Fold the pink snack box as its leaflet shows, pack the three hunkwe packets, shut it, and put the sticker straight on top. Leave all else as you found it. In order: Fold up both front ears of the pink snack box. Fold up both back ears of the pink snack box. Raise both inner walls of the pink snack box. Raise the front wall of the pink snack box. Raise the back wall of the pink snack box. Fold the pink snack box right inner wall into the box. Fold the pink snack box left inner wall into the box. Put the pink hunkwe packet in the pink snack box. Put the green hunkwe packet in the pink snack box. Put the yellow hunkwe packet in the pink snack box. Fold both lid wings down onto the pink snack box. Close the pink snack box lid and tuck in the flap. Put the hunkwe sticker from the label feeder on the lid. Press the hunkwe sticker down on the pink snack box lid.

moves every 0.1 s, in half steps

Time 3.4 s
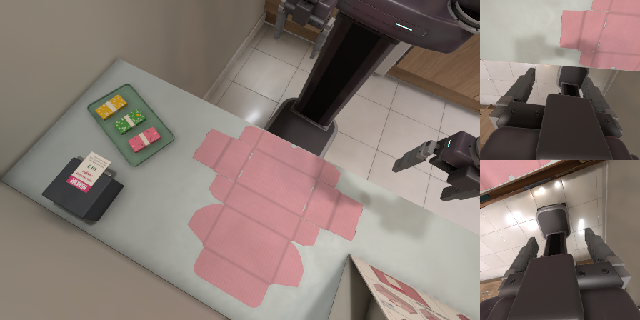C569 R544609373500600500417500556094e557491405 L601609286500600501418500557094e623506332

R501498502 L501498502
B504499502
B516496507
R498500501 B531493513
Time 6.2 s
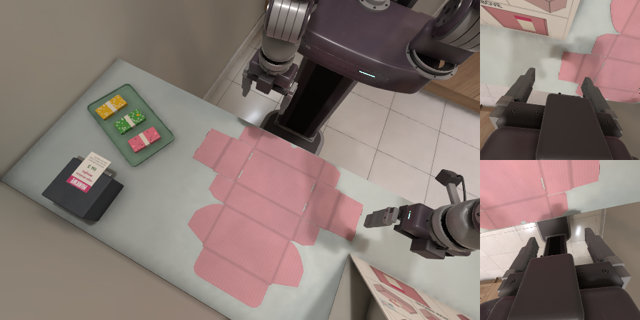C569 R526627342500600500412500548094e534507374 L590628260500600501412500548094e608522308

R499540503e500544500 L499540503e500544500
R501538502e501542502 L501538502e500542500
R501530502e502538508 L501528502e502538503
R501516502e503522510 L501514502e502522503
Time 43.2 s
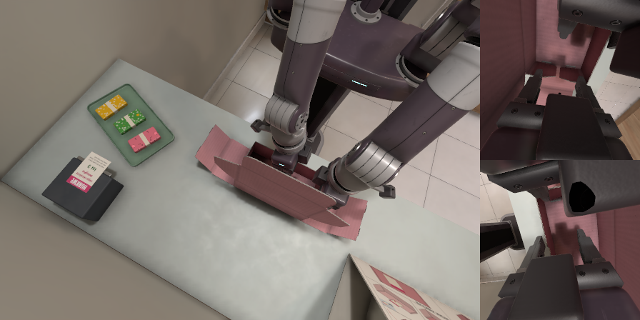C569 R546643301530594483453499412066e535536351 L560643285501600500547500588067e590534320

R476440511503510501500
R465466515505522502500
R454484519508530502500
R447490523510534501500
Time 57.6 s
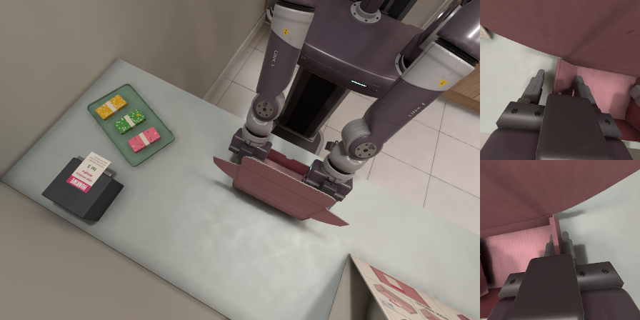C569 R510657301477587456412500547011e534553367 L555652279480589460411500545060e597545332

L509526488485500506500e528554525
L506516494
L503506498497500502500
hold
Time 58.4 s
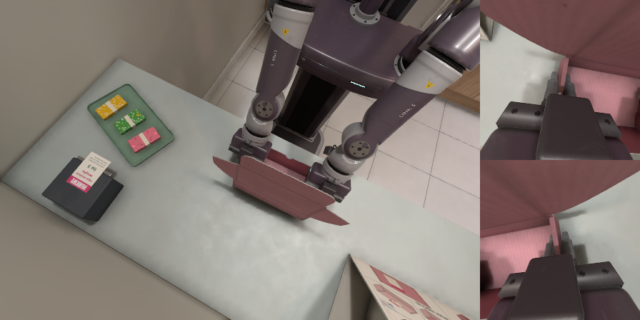C569 R510657301477587456412500547011e534553368 L556656278477586454411500546011e601552336

hold
L503504501
L502512499
L502516499
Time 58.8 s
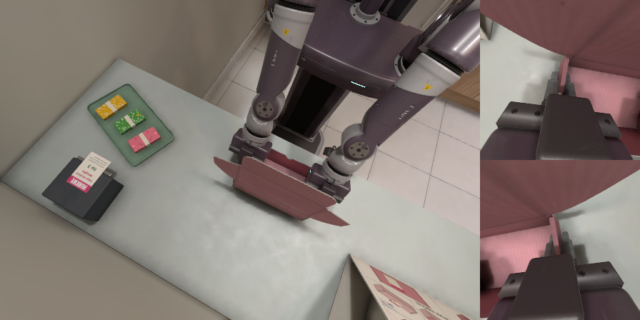C569 R511657301477587456412500547011e534553367 L556657278477586454411500546011e601554335

L501518502
L501520502
L501524502e496514493
L501524502e497518495
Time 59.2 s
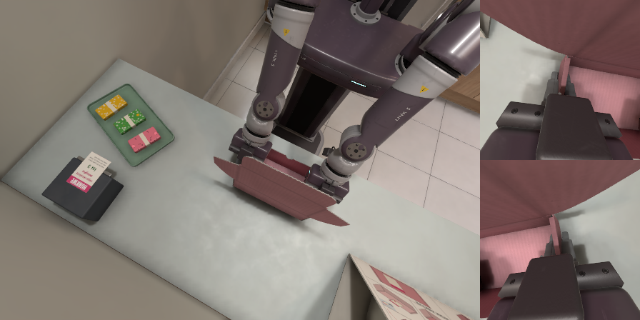C569 R511657301477587456412500547011e534553367 L556658278477586455411500546011e599554334

R497508499 L500524500498500501500
hold
hold
hold
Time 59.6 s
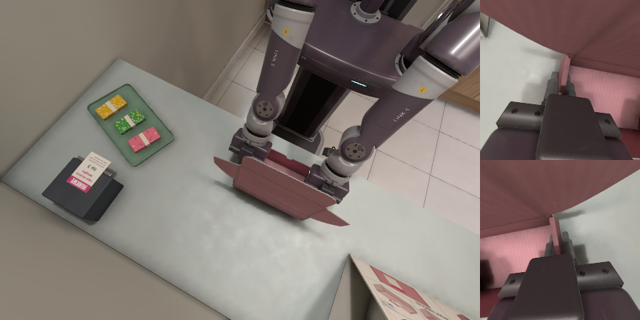C569 R510657301477587456412500547011e534553367 L556658278478587456411500545011e598553333

R497502499497500502519 L500510500497500502519
R500494500498500501500 L501496502
R501478502506500499500 L502480503502500499500
R503458505513498495500 L501464506509500495500
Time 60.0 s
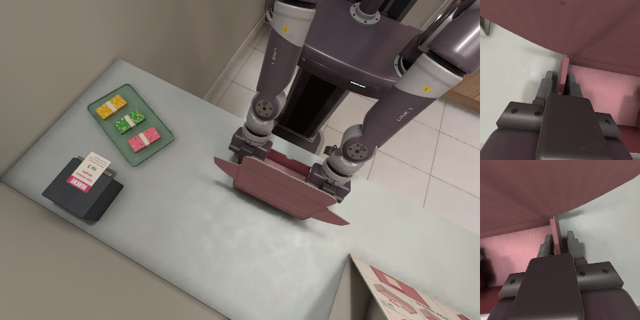C569 R511655301478588459412500547030e534550366 L557656279479588458411500545030e598550332

R505452509516500491500 L501458506512500493500
R507462508516500491500 L502464508512500493500
R506468506515500494500 L504468507512500493500
R504468507513500495500 L504470507512500493500
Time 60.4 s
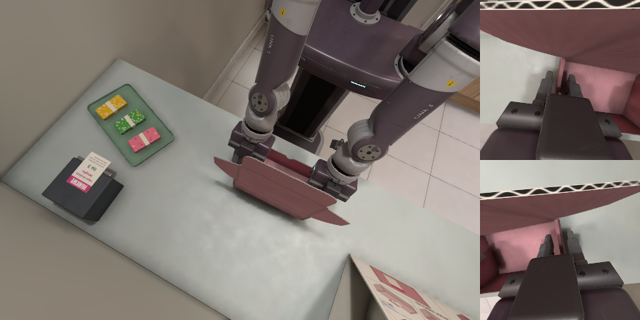C569 R511647302483593468412499547030e530534356 L557649280483593467411500546030e592537326

R503468510513500495500 L504472507513500495500
R502472512515500494500 L505472509512500493500
R503472514516500491500 L508474509514500492500
R507470517516498491500 L507472512514500492500
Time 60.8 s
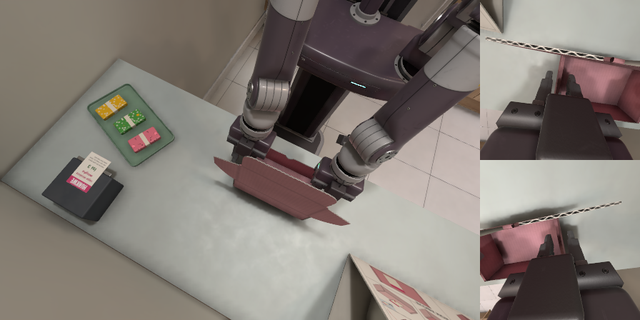C569 R512640304488597478412500547030e529528355 L558643281488596476411501545030e590528322

R507468517516498491500 L505470513517500493500
R505462529521500488500 L514464517520500491500
R500454548527500487530 L525456525524500489500
R489462554524502489500 L532456528525500488500
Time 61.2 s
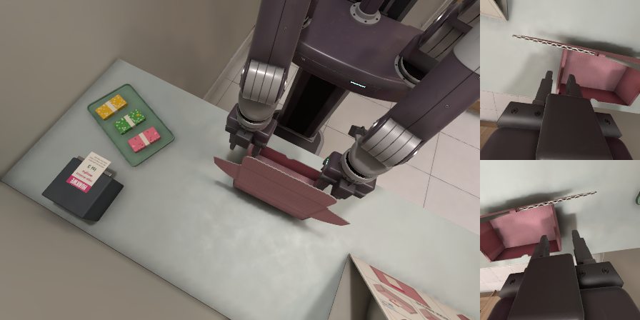C569 R513632312496600493411500546060e529524359 L562635285495599490411500545030e593525324

R476478551517506493500 L533460530525500488500
R456494548508512498500 L524474521518500492500
R439504551501518502500
R423508555496522505500 L504498502
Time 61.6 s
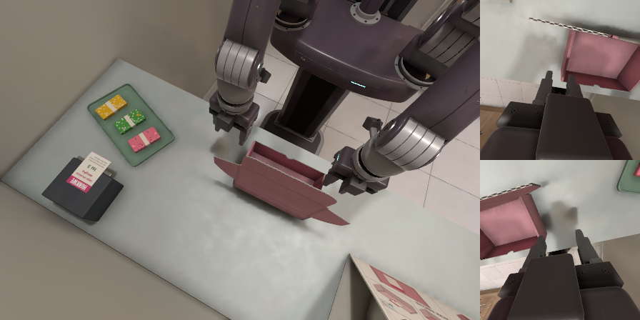C569 R503631321498600497416500554060e524522364 L566631289500600500411499546030e596523325

R413508561495524507500
R410510567493524508500
R410510567494524510500
R409510566494526510500
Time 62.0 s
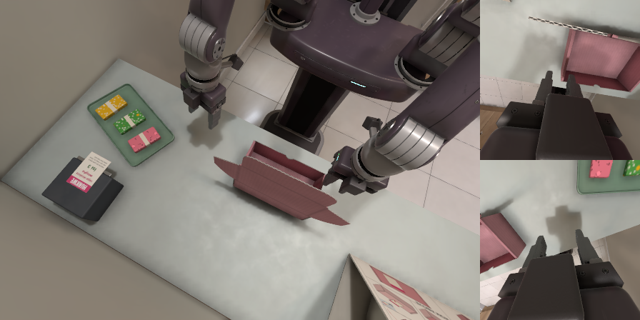C569 R484634334492599494427498568060e516521370 L566631289500600500411500545030e596523325

R407510567496526509500
R409510566495526507500
R408510568493524508500
R408510568494524510500 L501498502
